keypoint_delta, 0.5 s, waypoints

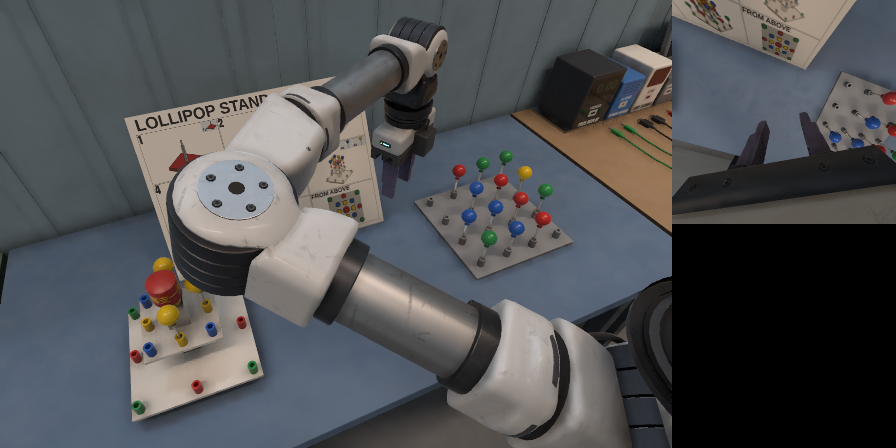R 94 456 539, -2 100 0, 58 1 81, 43. Base. Camera 636, -1 72 70, 100 2 0

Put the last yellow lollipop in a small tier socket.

R682526588522501493486499510 B500500500
